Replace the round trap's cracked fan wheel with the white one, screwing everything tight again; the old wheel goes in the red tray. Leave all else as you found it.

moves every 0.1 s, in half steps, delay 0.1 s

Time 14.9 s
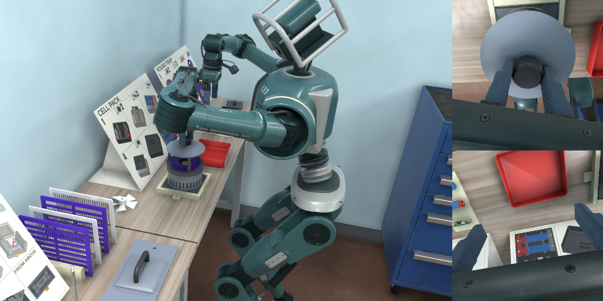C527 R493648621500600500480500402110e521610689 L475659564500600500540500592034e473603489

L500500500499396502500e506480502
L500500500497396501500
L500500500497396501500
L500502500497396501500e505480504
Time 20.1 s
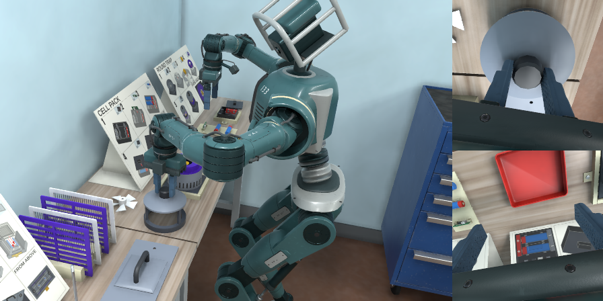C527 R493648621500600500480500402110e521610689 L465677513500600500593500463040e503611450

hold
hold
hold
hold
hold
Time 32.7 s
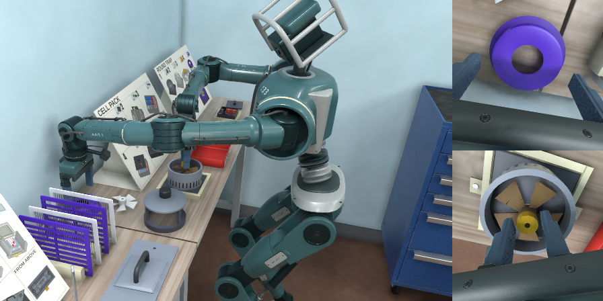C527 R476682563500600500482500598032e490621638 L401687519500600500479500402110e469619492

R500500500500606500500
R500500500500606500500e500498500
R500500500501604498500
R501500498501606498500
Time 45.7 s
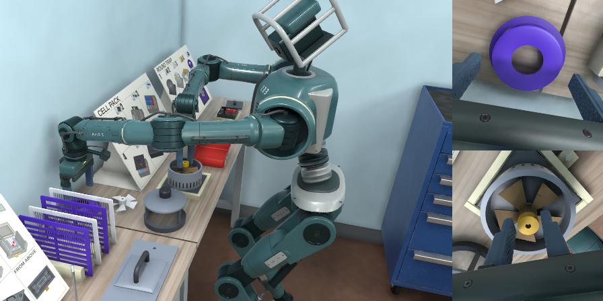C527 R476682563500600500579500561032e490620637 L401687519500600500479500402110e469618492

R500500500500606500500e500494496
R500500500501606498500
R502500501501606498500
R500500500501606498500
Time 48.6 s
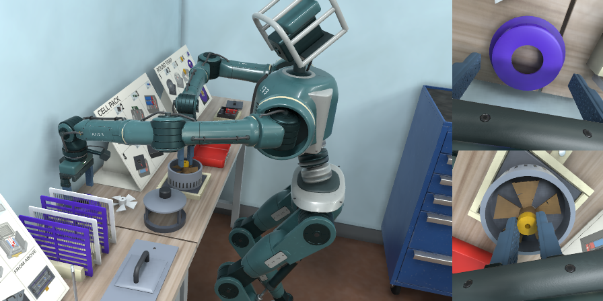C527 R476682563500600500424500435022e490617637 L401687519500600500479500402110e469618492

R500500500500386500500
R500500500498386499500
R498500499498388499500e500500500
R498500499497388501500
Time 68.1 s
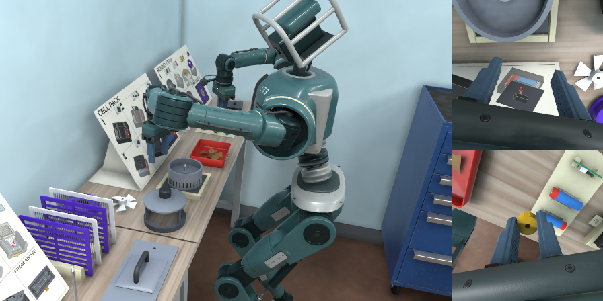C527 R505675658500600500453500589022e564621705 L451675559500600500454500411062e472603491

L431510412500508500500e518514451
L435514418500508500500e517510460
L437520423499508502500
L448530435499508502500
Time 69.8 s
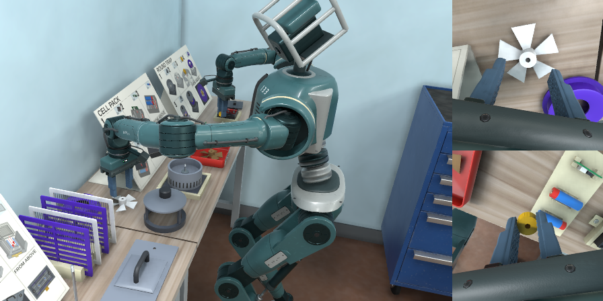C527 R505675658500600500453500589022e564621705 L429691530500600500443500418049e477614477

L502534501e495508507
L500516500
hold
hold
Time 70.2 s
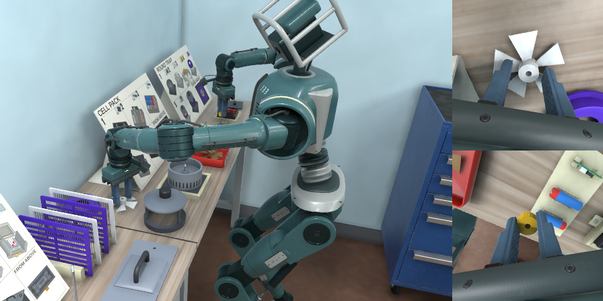C527 R505675658500600500453500589022e564621705 L429698530500600500443500418038e476617478

L500500500500500500462
hold
hold
hold
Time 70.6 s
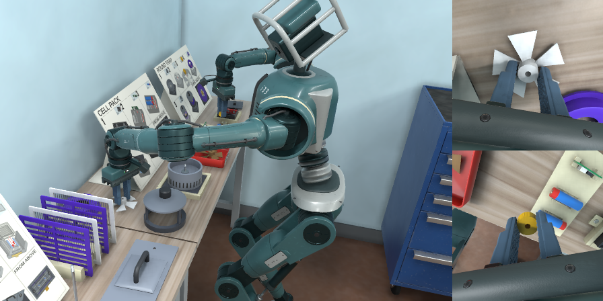C527 R505675658500600500453500589022e564621705 L429698530500600500443500418023e476617478

hold
hold
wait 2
R497500486 L500480500500496500500
R494500466 L504460501500492500500
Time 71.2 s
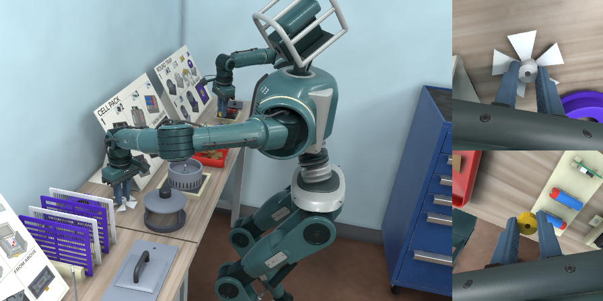C527 R505675658500600500454500589022e564621705 L429697530500600500444500417021e476617478

R488500440e439488492 L511440506500488500500
R483500421 L518428513500486500500
R480500407 L528430521500486500500
R479500402 L538442529500486500500e507466498
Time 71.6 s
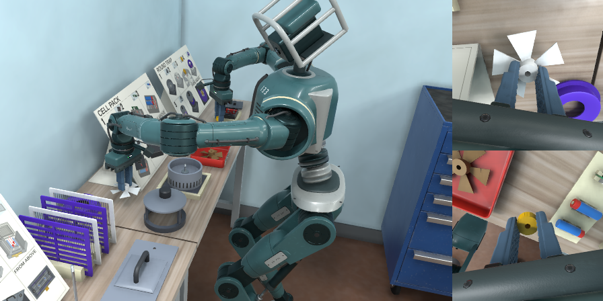C527 R502675644500600501454499589022e552619704 L432684532499600500451500413021e478612476

R478500400 L550454538500486500500
R477500402 L560464544499486497500
R480500405498500499500 L571476550499486497500
R482498412 L579486558500486500500
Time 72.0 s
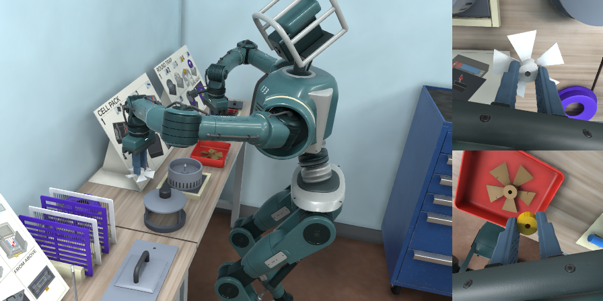C527 R497675622500600501454499589022e527618694 L443675541500600500461500408021e479606476

R486500430 L585494562500486500500e490480526
R490500453 L589498564501486498500e487480536
R495500479 L590502566501486498500e483482545
L585504562500486500500
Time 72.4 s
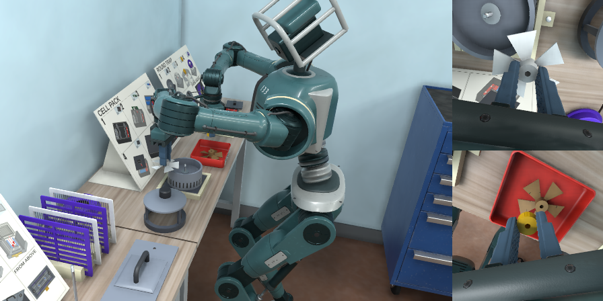C527 R495675609500600500453500589022e513617683 L462674554500600499471499404021e476602482

L565508548500486500500
L544510531501490498500
L520508514
hold
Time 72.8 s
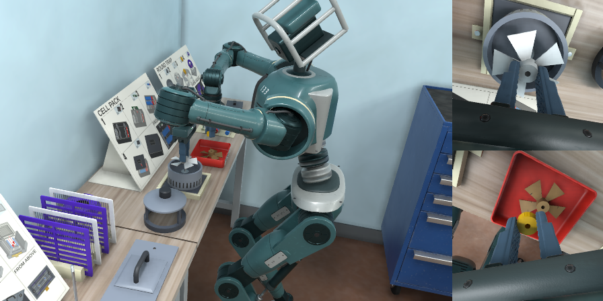C527 R495675609500600500454500589022e512617683 L475675563500600499479499402021e473600491

R500500500 L502500501
hold
L500500500
L498506499
L497514501
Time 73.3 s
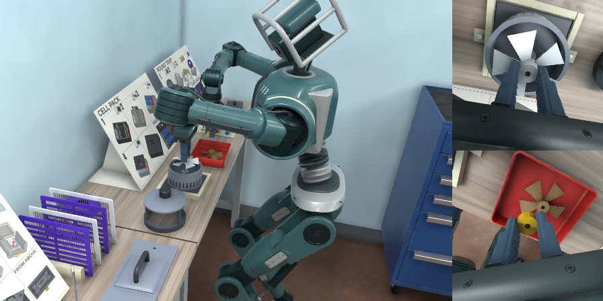C527 R495675609500600500454500589022e512617683 L475676564500600500479500402021e473600492

L497518501
L500516500
hold
L500502500
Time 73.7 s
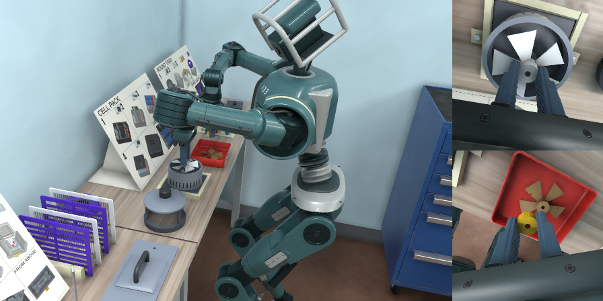C527 R495675609500600500454500589022e512617683 L475679564500600500479500402021e472602493

hold
hold
L500514500500498500500
L500528500
L500534500
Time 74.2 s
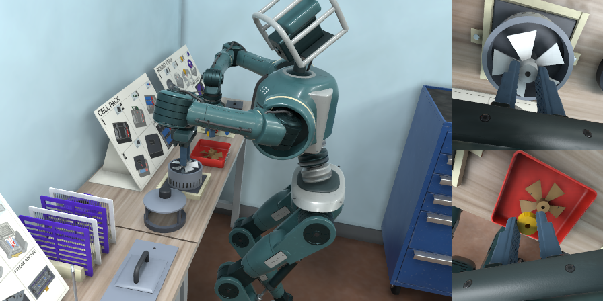C527 R495675609500600500453500589022e512617683 L475680564500600500479500402021e472602493

L500524500
L500510500
L500504500502500501517
L500504500500500500500
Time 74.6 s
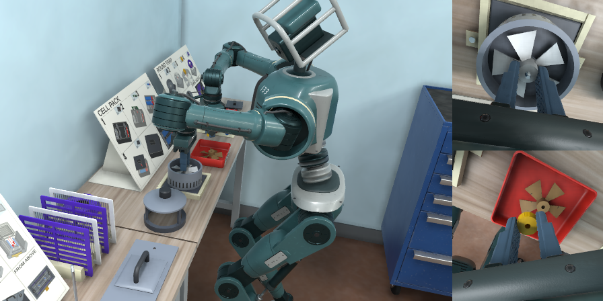C527 R495675609500600500453500589022e512617683 L475684564500600500480500402021e471605494

hold
hold
hold
hold
R500500500500494500500 L500478500e505482498
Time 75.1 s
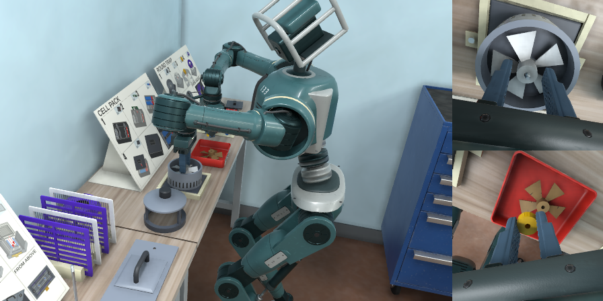C527 R495675609500600500454500589022e512617683 L475685564500600500480500402038e471605494

R500500500500486500500 L501458498
R500500500500480500500 L496448494
R499500497500476500500e498492495 L488450487
R493500485500474500500 L471456470
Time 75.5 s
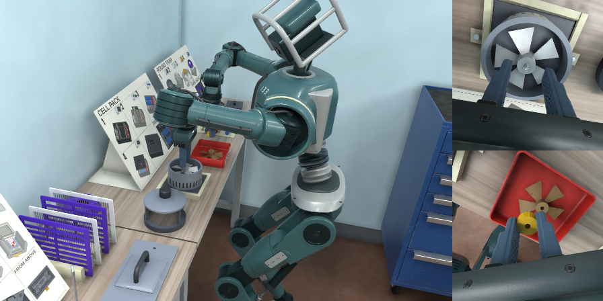C527 R495675609500600500446500584022e512618683 L475678563500600500479500402038e473601492

R486500469500474500500 L454464451500500500540e524490447
R478500445500474500500 L439472434500500500540e528498438
R470500422500474500500 L428480424500500500540e530506439
R464500409500474500500 L424490418500500500540
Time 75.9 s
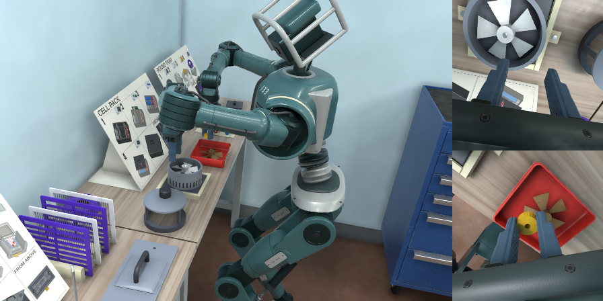C527 R492675603500600500431500572022e507616676 L465669554500600500479500402050e478599481

R463500407499474502500 L424496418500500500540
R463504407497474501500 L423498420498500499540
R463506407497474501500 L420498423497500501533
R461508410499476502500 L415500431499500502500e506508489
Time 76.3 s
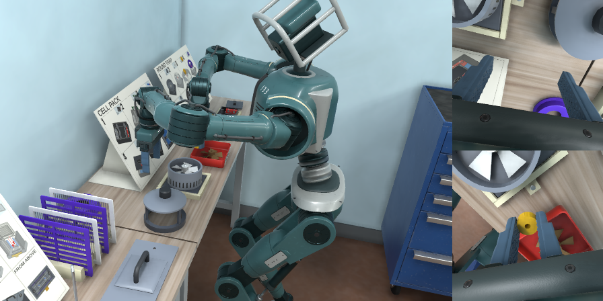C527 R484675583500600500418500557022e495617657 L449668536501600500479500402086e483603470

R465512416499476502500 L409500440e496502505
R475516437500478500500 L401500456
R483516461500484500500 L399504473
R491510484497492501500 L402510487
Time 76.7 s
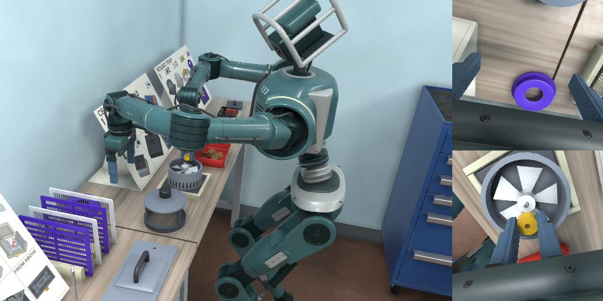C527 R477678565500600501409500541022e490619639 L429668523500600500479500402110e483605471

R497504497 L407516492
L417528494
R500500500500500500500 L429542497
L446556497e472534551
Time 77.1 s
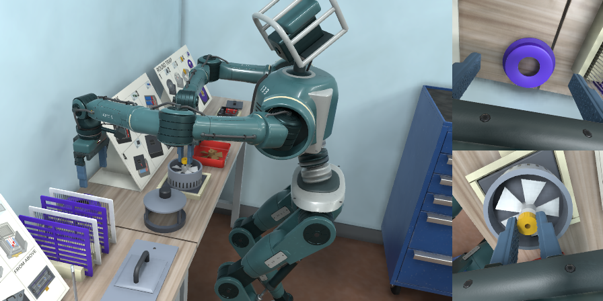C527 R476679563500600500407500538022e490620638 L410671520501600500479500402110e474609483

R500500500 L460564500e476534547
L476562502
L490552503
L497530501
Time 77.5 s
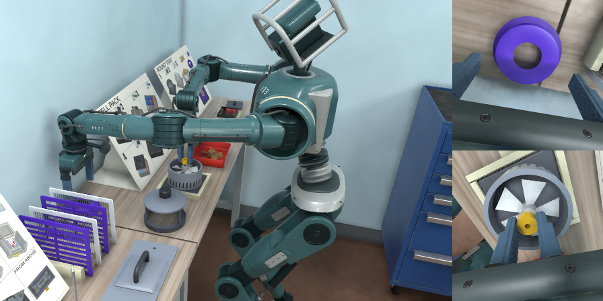C527 R476679563500600500407500538022e490620638 L401683519500600500479500402110e470616492

hold
hold
hold
R500506500
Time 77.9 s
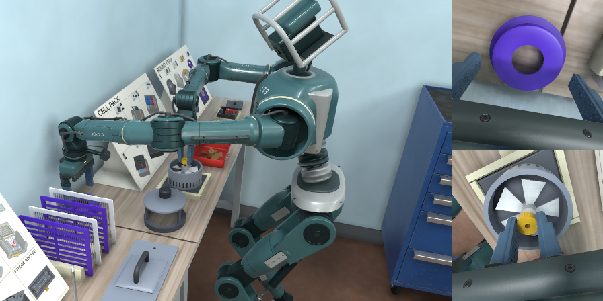C527 R476679563500600500407500538022e490620638 L401687519500600500479499402110e469619493

R498510499
R498512499
R500510500500502500500
R500508500500518500500
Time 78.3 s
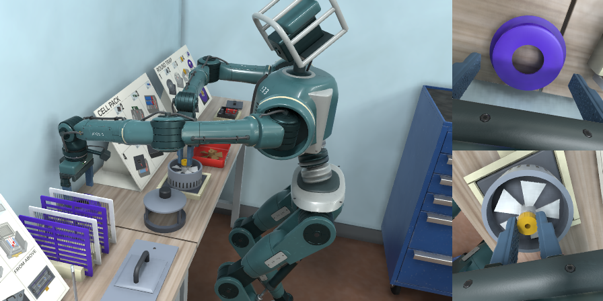C527 R476681563500600500407500538022e490621638 L401687519500600500479499402110e469618493

R500508500500542500500
R500502500500572500500e500496500
R499500502501594498500
R499500502501606498500
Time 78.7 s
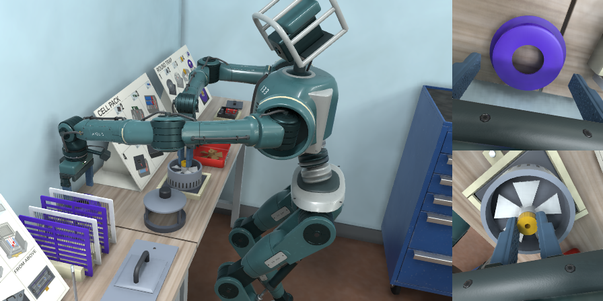C527 R476681563500600500423500564022e490621638 L401687519500600500479499402110e469618493

R499500502501610498500e500496500 Le500502500
R501500503501610498500
R501500503501608498500
R500500500501610498500
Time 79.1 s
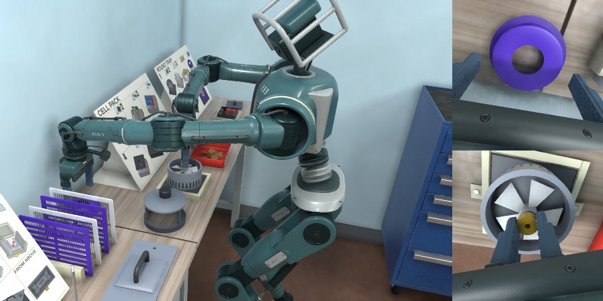C527 R476681563500600500491500600022e490621638 L401687519500600500479499402110e469618493

R500500500501610498500e500496496
R502500501501610498500
R502500501501608498500
R502500501501608498500
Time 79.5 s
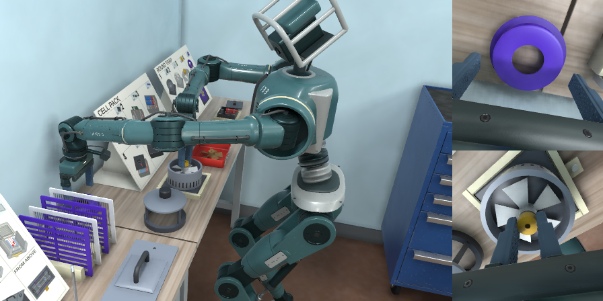C527 R476681564500600500566500575022e490620638 L401687519500600500479499402110e469618493

R502500501501608496500e500494496
R502500501501608496500
R503500499501610496500
R503500499501608496500
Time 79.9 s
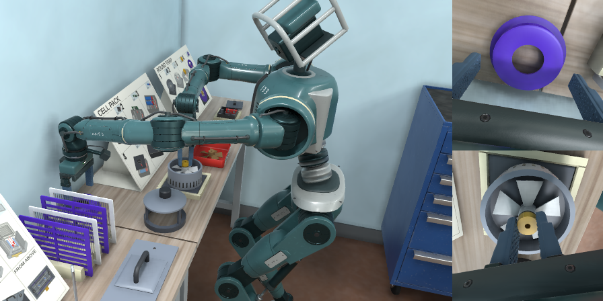C527 R476681564500600500600500504022e490620638 L401687519500600500479499402110e469618493

R503500499501608496500e500496496
R501500498501610498500
R501500498501610498500
R501500498501608498500
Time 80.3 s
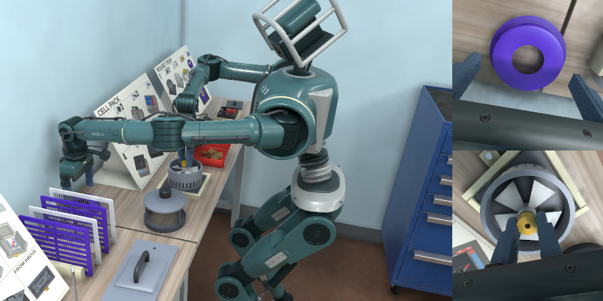C527 R476682563500600500572500431022e490619637 L401687519500600500479499402110e469618493

R501500498501610498500e500496500
R501500498501608498500
R501500498501608498500
R501500498501608498500e501496503
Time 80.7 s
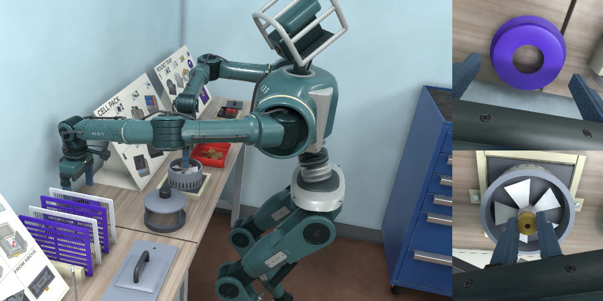C527 R476682563500600500500500400022e490619637 L400687519500600500479499402110e469618493

R501500498501608498500
R499500497501610498500
R498500499501602498500
R500500500501566498500
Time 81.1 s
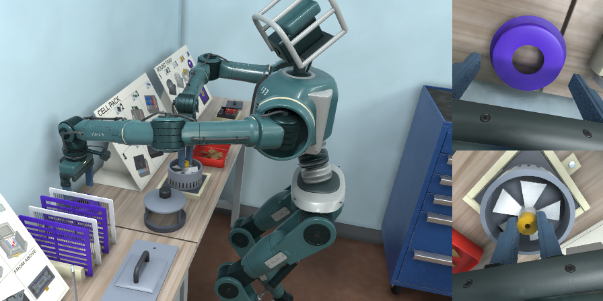C527 R476682563500600500428500430022e490618637 L401687519500600500479499402110e469619493

hold
hold
hold
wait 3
R502500501
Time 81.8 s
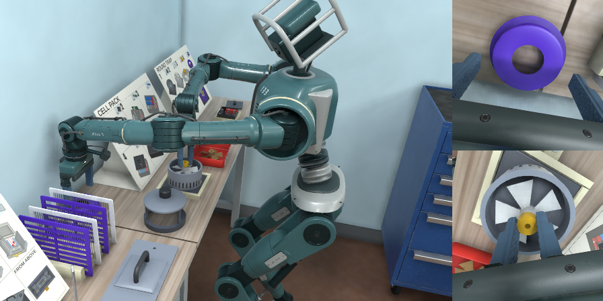C527 R476682563500600500411500454022e490619637 L401687519500600500479499402110e469619493

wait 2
R503498499500502500510
hold
R500500500
hold
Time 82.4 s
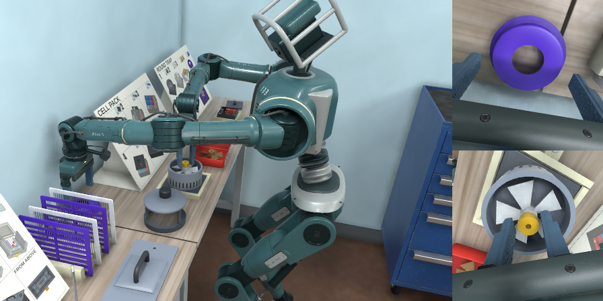C527 R476681563500600500411500455032e490618637 L401687519500600500479499402110e469619493

R500500500500476500500
R500500500500434500500e500496500
R500500500500406500500
R500500500500394500500
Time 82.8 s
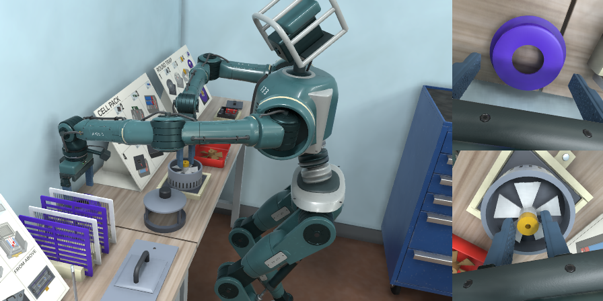C527 R476681563500600500429500429032e490618637 L401687519500600500479499402110e469618493

R500500500500394500500
R500500500499394502500e500500500
R500500500499394502500
R499500502500394500500
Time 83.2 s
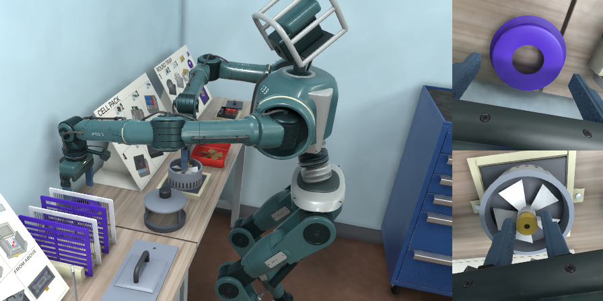C527 R476681563500600500500500400032e490619637 L401687519500600500479499402110e469618493

R500500500500396500500
R500500500500394500500e500500500
R500500500500394500500
R500500500500394500500
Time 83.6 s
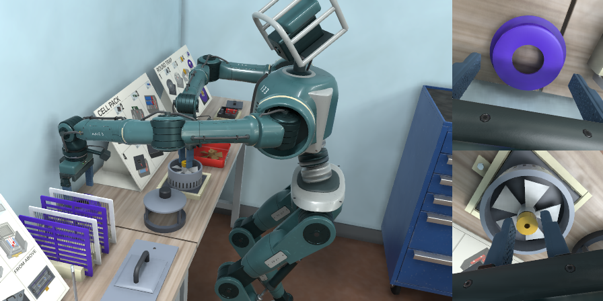C527 R476681563500600500571500429032e490620637 L401687519500600500479499402110e469618493

R500500500498394499500e500502500
R500498500497394501500
R500500500499394502500
R500500500499394502500e500498496
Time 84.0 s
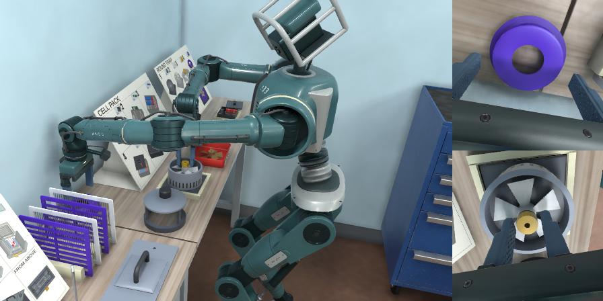C527 R476681563500600500600500500032e490620638 L401687519500600500479499402110e469618493

R498500499500396500500
R500500500500396500500
R500500500500394500500
R500500500499394502500e500500500
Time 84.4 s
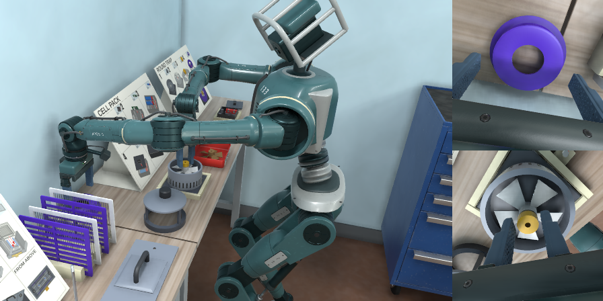C527 R476681563500600500571500571032e490621637 L401687519500600500479499402110e469618493

R500500500499396502500
R500500500500394500500
R500500500500394500500e500500500
R500500500498394499500
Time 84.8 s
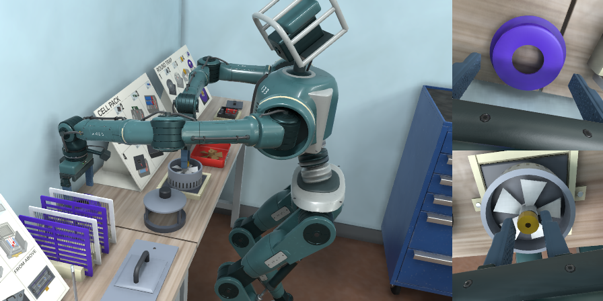C527 R476681563500600500500500600032e490621637 L401687519500600500479499402110e469618493

R499500502500418500500
R499500502500460500500
hold
hold
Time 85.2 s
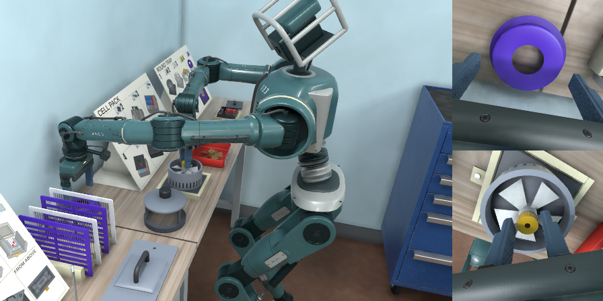C527 R476681563500600500454500589032e490621637 L401687519500600500479499402110e469618493

R500500500500500500468
hold
hold
hold
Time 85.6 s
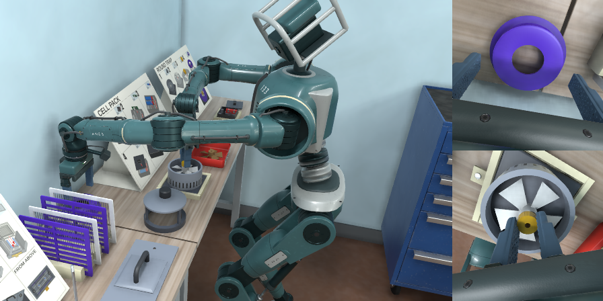C527 R476681563500600500454500589023e490621637 L401687519500600500479499402110e469618493

R500500500500526500500
R500500500500570500500e501492503
R500500500500600500500
R500502500500610500500
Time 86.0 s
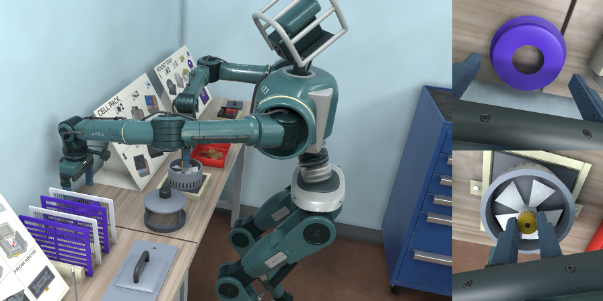C527 R476681563500600500486500599022e490621637 L401687519500600500479499402110e469618493

R500502500500614500500
R500502500501612498500e500496496
R500502500501612498500
R501502498501612498500
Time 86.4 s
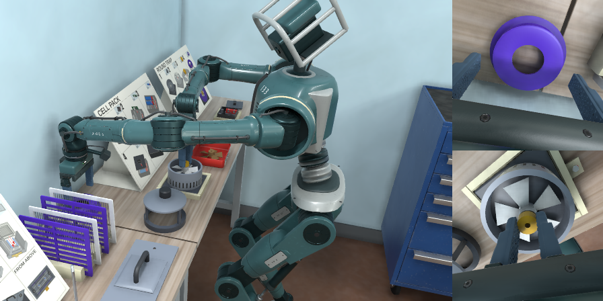C527 R476681563500600500564500577022e490621638 L401687519500600500479499402110e469618493

R500502500501612498500
R500502500501614498500e500494496
R500502500501614498500
R501502498501612498500
